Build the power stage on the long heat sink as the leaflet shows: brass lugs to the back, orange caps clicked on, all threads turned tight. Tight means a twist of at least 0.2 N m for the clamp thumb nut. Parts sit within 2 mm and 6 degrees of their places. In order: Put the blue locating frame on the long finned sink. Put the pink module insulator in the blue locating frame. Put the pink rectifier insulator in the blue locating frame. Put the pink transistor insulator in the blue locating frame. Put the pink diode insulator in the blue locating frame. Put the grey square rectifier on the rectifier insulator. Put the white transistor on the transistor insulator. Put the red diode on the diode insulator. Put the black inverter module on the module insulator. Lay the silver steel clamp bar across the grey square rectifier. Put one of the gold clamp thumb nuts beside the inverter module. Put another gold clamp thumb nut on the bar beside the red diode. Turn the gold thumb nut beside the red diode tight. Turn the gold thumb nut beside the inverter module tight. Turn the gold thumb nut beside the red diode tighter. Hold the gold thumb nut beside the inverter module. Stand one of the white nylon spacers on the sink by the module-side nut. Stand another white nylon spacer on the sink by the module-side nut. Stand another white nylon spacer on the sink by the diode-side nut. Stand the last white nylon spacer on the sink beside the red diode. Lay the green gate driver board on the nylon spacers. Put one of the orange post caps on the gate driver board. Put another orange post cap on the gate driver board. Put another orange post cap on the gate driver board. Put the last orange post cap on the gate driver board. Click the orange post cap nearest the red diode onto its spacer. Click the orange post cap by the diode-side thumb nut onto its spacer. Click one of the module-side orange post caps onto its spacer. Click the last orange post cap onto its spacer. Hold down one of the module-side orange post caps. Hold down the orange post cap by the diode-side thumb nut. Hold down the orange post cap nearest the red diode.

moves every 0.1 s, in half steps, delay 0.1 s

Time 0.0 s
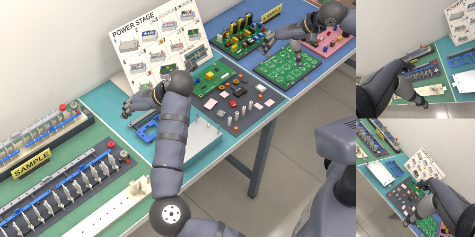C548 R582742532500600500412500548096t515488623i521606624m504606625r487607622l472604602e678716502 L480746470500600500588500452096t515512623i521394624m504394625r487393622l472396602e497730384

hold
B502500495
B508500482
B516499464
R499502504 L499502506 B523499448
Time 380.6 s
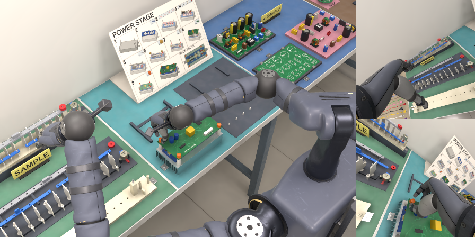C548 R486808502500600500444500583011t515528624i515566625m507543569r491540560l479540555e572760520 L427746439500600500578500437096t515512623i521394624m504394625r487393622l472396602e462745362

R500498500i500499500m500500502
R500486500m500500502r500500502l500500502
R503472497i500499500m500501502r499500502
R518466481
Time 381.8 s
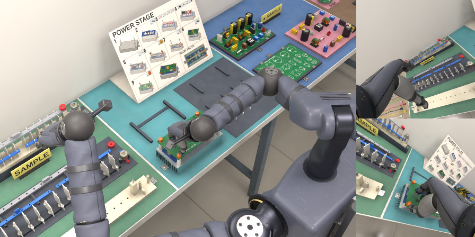C548 R501803486500600500444500583012t515528624i515566625m506543574r490540566l478539559e574759522 L427746439500600500578500437096t515512623i521394624m504394625r487393622l472396602e462745361

R502522500
R500520500
R500514500
R500508500
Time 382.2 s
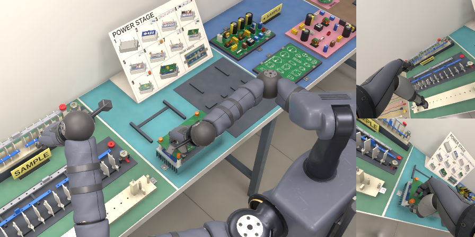C548 R502808486500600500444500583012t515528624i515566625m506543574r490540566l478539559e574762521 L427746439500600500578500437096t515512623i521394624m504394625r487393622l472396602e462745361

hold
hold
hold
Rt500503501i500495500
hold
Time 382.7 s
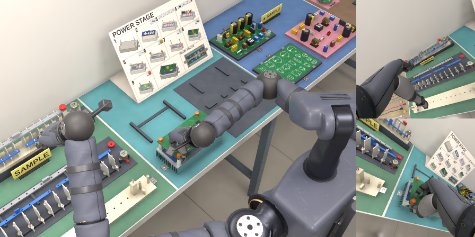C548 R502809486500600500444500583011t515528624i515565626m506543574r490540566l478539559e574762521 L427746439500600500578500437096t515512623i521394624m504394625r487393622l472396602e462745361

Rt500504500i500495500
Rt500506500i500494500
Ri501495500
Rt501500500i501494500
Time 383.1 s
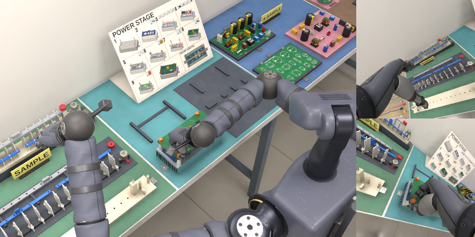C548 R502809486500600500444500583003t515533625i516559626m506543574r490540566l478539559e574762521 L427746439500600500578500437096t515512623i521394624m504394625r487393622l472396602e462745361

Rt501503499i501496499
Rt501508497i501492497m500500498r500501498l500500498
Ri501494497m501500497r500500497l501500497
R502496500t500505498i500496498
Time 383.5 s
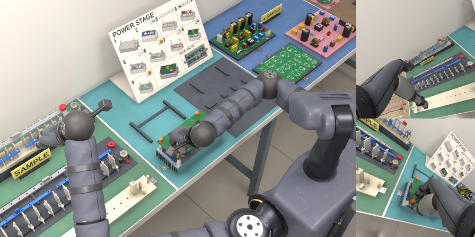C548 R501809486500600500444500583003t515533624i516557626m506543573r490540565l478539558e574762521 L427746439500600500578500437096t515512623i521394624m504394625r487393622l472396602e462745361

R502494500t500505499m500500497r500500497l501501498
R500492500t500504499m500500497
R500492500r500501498l500501499
hold
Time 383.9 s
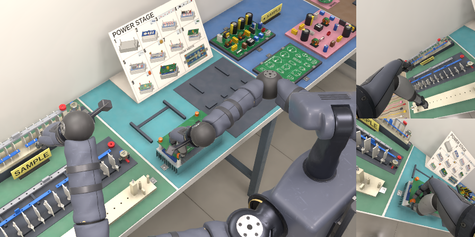C548 R502808486500600500444500583003t515533624i516558625m507544569r490540561l479540555e574762521 L427746439500600500578500437096t515512623i521394624m504394625r487393622l472396602e462745361

Rt500505499i501495499m500500499r500501499l500500499
Rt500503499i500496499
hold
Rt500501500i500498500
Rt500500501i500501500
Rt500498500i500502500
Rt500497500i500503500
Rt500496500i499504500
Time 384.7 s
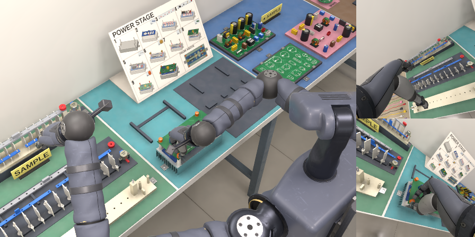C548 R502807486500600500444500583002t515534624i516558625m507544568r490541561l478540555e574762521 L427746439500600500578500437096t515512623i521394624m504394625r487393622l472396602e462745361

Rt500495500i499506500m500500502r500499502l500500502
Rt500497500r500500502l500499502
Rt500498500i500504500m500501503r500500502l500499504
Ri500502500m500500502r500500502l501499503
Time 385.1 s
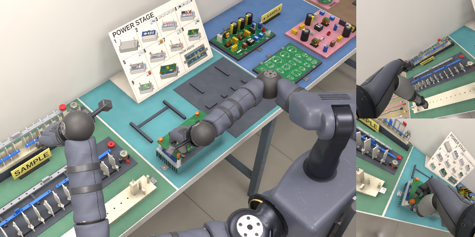C548 R502808486500600500444500583010t515529624i515564625m507544570r490541562l478539556e574762521 L427746439500600500578500437096t515512623i521394624m504394625r487393622l472396602e462745361

Rm500500502r500500502
R500492500m500500502r500500502
R500482500r500500502l500500501
R508472506m499500502
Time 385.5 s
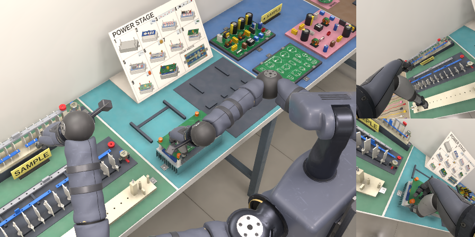C548 R502807486500600500444500583011t515528624i515565625m507544572r490541565l479539559e574761521 L427746439500600500578500437096t515512623i521394624m504394625r487393622l472396602e462745361

R521466520e521472520
R540472538e544454537
R556486554e565460546
R567496564
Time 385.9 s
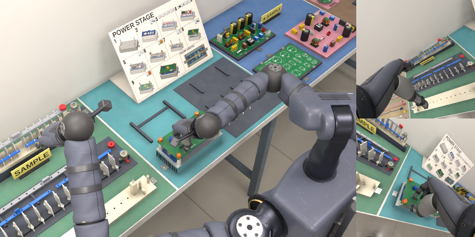C548 R507801491500600500444500583011t515528624i515566625m506544574r490541566l478539560e582754528 L427746439500600500578500437096t515512623i521394624m504394625r487393622l472396602e462746362

R570498568
R569500566
R567500566
R564502563e593494529
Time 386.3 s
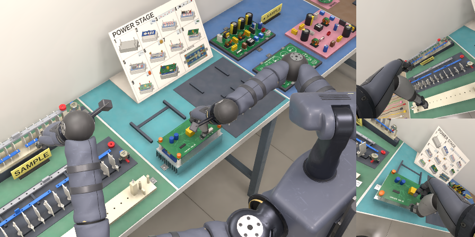C548 R520800504500600500444500583011t515528624i515566626m506544574r490541566l478539560e597754535 L427746439500600500578500437096t515512623i521394624m504394625r487393622l472396602e462745362

R561502557
R553504549
R542512539
R527518528
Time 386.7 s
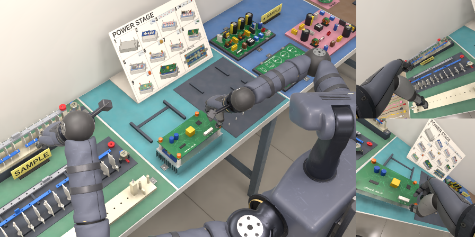C548 R534801517500600500444500583011t515528624i515566626m506544574r490541566l478539560e618754540 L427746439500600500578500437096t515512623i521394624m504394625r487393622l472396602e462745362

R514520515
R505520505e506522499
R502520500
R502520500
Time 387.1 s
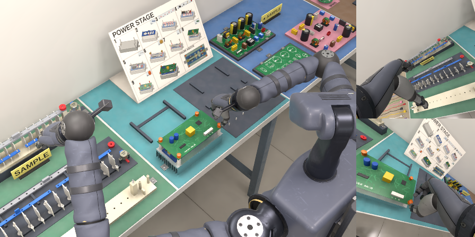C548 R537805520500600500444500583011t515528624i515566626m506544574r490541566l478539560e621757540 L427746439500600500578500437096t515512623i521394624m504394625r487393622l472396602e462745362

R500518500
R500514500
hold
hold
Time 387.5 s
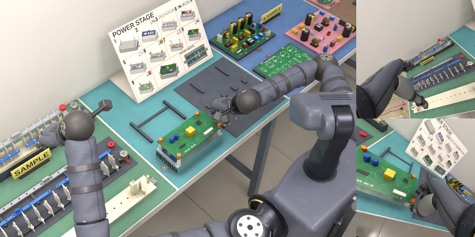C548 R537809520500600500444500583011t515528624i515566626m506544574r490541566l478539560e621760540 L427746439500600500578500437096t515512623i521394624m504394625r487393622l472396602e462745362

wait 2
Rt500504500i500496500
Rt500505500i500495500
Ri500495500
Rt500504500i500494500
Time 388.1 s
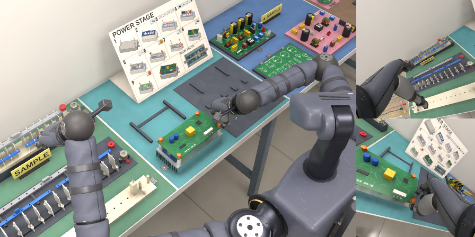C548 R537809520500600500444500583005t515532624i516561626m506544574r490541566l478539560e621760540 L427746439500600500578500437096t515512623i521394624m504394625r487393622l472396602e462745362

Rt500499500i500494500
Ri501494500
Rt501504499i501496499
Rt501509498i502493497m501500498r500500498l501501498
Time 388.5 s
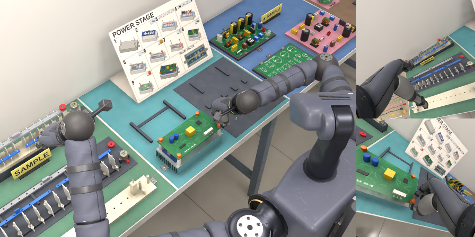C548 R537809520500600500444500583004t515531624i516558626m506544574r490541566l478539560e621760540 L427746439500600500578500437096t515512623i521394624m504394625r487393622l472396602e462745362

Ri501493497m501500497r500500497
R500498498t500509498i501492497l501500497
R500494500t500508498m500500497r500500497l500500497
R500492500m500500497r500500497
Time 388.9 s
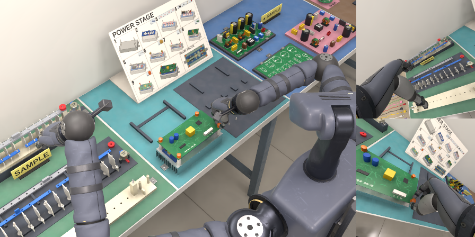C548 R537809520500600500444500583002t515533624i516558626m507544571r490541563l479539557e621760540 L427746439500600500578500437096t515512623i521394624m504394625r487393622l472396602e462745362

R500492500m500500497l500500498
Rt501508498m500500497r500500497l500501498
hold
Rm500500497r500501498l500501498
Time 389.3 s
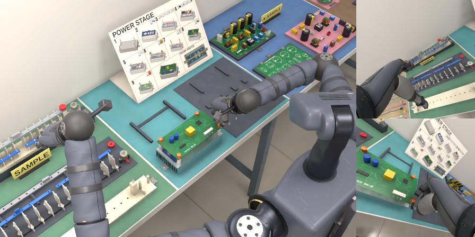C548 R537808520500600500444500583002t515534624i516557625m507544567r490541559l478540554e621759540 L427746439500600500578500437096t515512623i521394624m504394625r487393622l472396602e462745362

Rt501505499i501495499
Rt500503499i500498499m500500499
Rt500499500i500501500m500500501l500500501
Rt500498500i500502500r500499501
Rt500497500i500503500
Rt500496500i499505500
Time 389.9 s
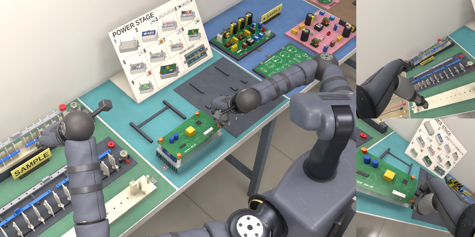C548 R537807520500600500444500583001t515534624i517556625m507544566r490541559l478541554e621759540 L427746439500600500578500437096t515512623i521394624m504394625r487393622l472396602e462745362

Rt500495500i499506500
Rt500495500i499509500m500500502r500500502l500500502
Rt500497500i499506500r500499503l500500503
R500498500i499503501r500498503
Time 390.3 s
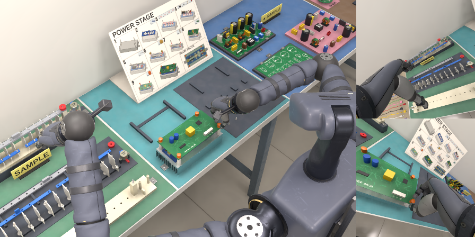C548 R537808520500600500444500583011t515528624i516564625m507544568r490540560l478541555e621759540 L427746439500600500578500437096t515512623i521394624m504394625r487393622l472396602e462745362

R500488500m500500502r500500502
R498478500r500500502l500500502
R489470507m499500502r500501503l501498503
R477468516m499500502r500501503
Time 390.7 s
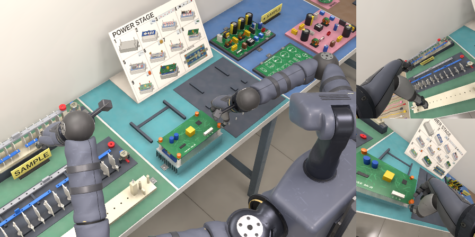C548 R537805520500600500444500583012t515528624i515566626m507544570r490539563l478540558e621758540 L427746439500600500578500437096t515512623i521394624m504394625r487393622l472396602e462745362

R458476529m500500502r500500502l501499501
R441488539m500500502r500500501e467490498
R438498542m500500502e457492494
R443504538m500500502
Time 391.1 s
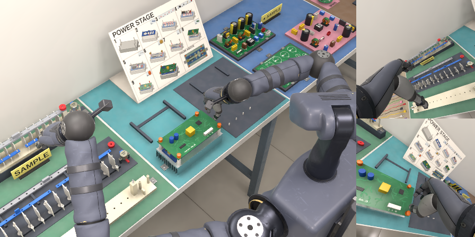C548 R527801527500600500444501583012t515528624i515565626m506544572r490540566l479539559e614755539 L427746439500600500578500437096t515512623i521394624m504394625r487393622l472396602e462745362

R456512531m500500502
R468518522
R480518513
R491516506
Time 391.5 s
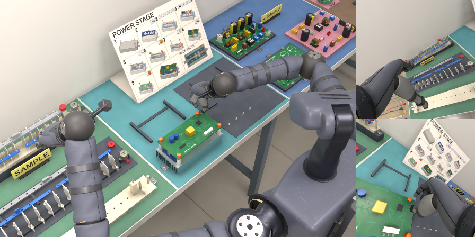C548 R518803532501600499444501583012t515528624i515565626m506544574r490540566l479539559e609757538 L427746439500600500578500437096t515512623i521394624m504394625r487393622l472396602e462745361

R498518500
R500520500
R502520500
R500516500
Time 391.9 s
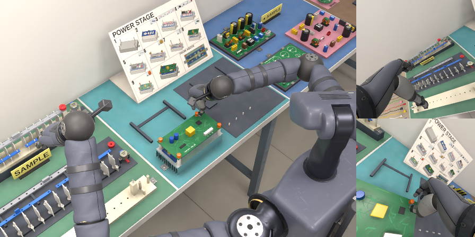C548 R517807533500600500444500583012t515528624i515565626m506544574r490540566l479539559e609759538 L427746439500600500578500437096t515512623i521394624m504394625r487393622l472396602e462745361

R500508500
hold
hold
hold
Rt500504500i501495500
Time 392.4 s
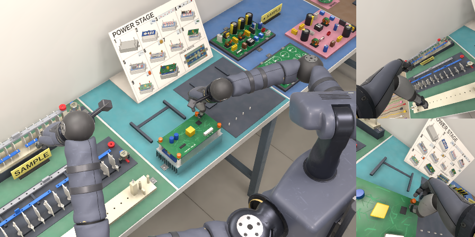C548 R517809533500600500444500583012t515528624i515565626m506544574r490540566l479539559e609760538 L427746439500600500578500437096t515512623i521394624m504394625r487393622l472396602e462745361

Ri501494500
Rt500504500i501494500
Rt500504500i500494500
Ri500494500
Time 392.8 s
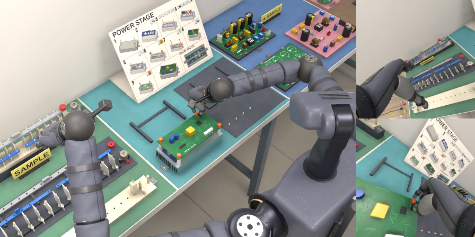C548 R517809533500600500444500583004t515532624i516559626m506544574r490540566l479539559e609760538 L427746439500600500578500437096t515512623i521394624m504394625r487393622l472396602e462745361

Rt500501500i500497499
Rt500503499i501494498r500501499
Rt500507498i501492497m500500497r500500497l500500498
hold
R502498500t500508498i501492497m500500497r500500497l501500497
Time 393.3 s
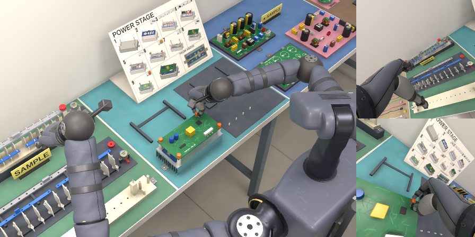C548 R517809533500600500444500583003t515533624i516557626m506544573r491540564l479539558e609760538 L427746439500600500578500437096t515512623i521394624m504394625r487393622l472396602e462745361

R502496500m500500497r500500497
R500492500m500500497l501500498
R500492500m500500497r500500497l500500498
hold
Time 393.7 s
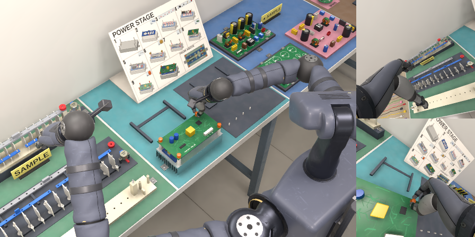C548 R517809533500600500444500583003t515533624i516557626m506544569r491540561l480539556e609760538 L427746439500600500578500437096t515512623i521394624m504394625r487393622l472396602e462745361

Rm500500497l500501498
R502494500m500500497r499501498
hold
Rt500505498i501494498r500501499
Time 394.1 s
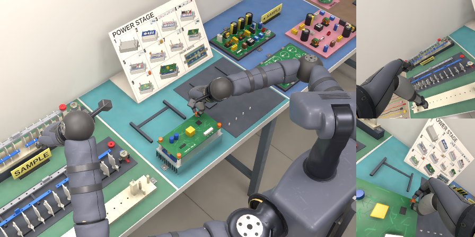C548 R517808533500600500444500583003t515533624i516557626m507544566r490540559l479540553e609760538 L427746439500600500578500437096t515512623i521394624m504394625r487393622l472396602e462745361

Rt500502500i500498500m500500501r500500501
Rt500499500i500501500
Rt500497500i500503500r500499501
Rt500495500i500504499
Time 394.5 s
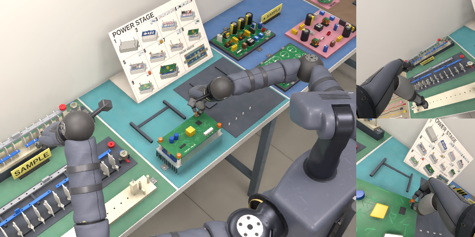C548 R517807533500600500444500583003t515533624i516558626m507544566r490540559l479540553e609759538 L427746439500600500578500437096t515512623i521394624m504394625r487393622l472396602e462745361

Rt500494500i499505500
Rt500489500i499513500m500500502r500500502l500499502
Rt500493500i499511500l500498503
Rm500500502r499501504
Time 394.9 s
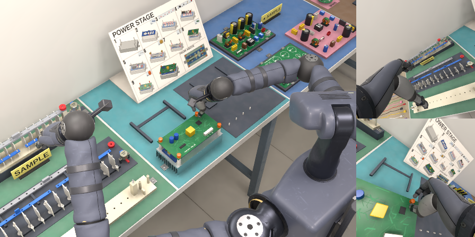C548 R518808533500600500444500583016t515524624i515567625m507544567r491540560l479539554e609759538 L427746439500600500578500437096t515512623i521394624m504394625r487393622l472396602e462745361

Rm500500502r499501504l500500502
R500498500m500500505l501500502
R500486500m500499505r500500502
R500470500r500500502l500500502
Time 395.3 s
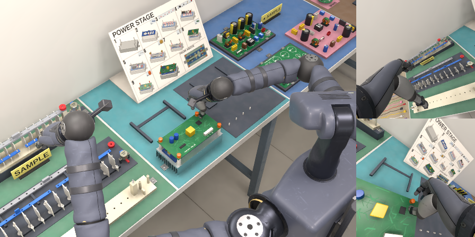C548 R518807533500600500444500583021t515522624i515572625m507544571r490540564l479538557e609759538 L427746439500600500578500437096t515512623i521394624m504394625r487393622l472396602e462745361

R501452498500494500500e505472503
R503438497500486500500e514464505
R507420496500478500500e519460504
R517408494500474500500e530458505
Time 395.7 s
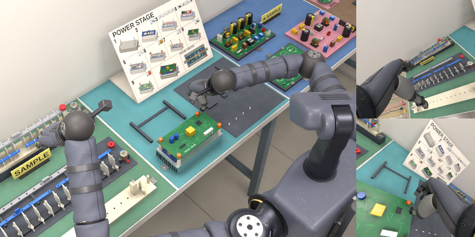C548 R518796533500600500439500579020t515522624i515572625m507543574r490540566l478539559e611752539 L427746439500600500578500437096t515512623i521394624m504394625r487393622l472396602e462745362

R528404487500472500500e536456504
R541410482500474500500
R557428472500474500500
R570444467500472500500
